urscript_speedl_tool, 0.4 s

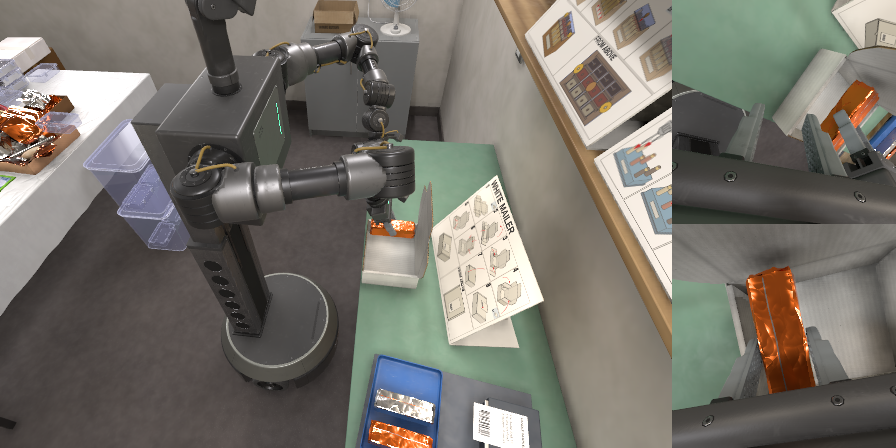R 164 867 744, 42 91 -6, -14 0 -99, 44. L 150 828 915, 17 87 -46, 27 -49 -83, 40. Base. Camera 978, -2 75 66, 100 2 0

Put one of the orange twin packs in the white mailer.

speedl(in_tool([-0.043, -0.001, 0.119, 0.01, 0.00, -0.02]), a=5) # right
rq_move(157) # right
speedl(in_tool([0.000, 0.000, 0.000, 0.00, 0.00, 0.00]), a=5) # left
rq_move(163) # left
set_base([0.000, 0.000, 0.000])
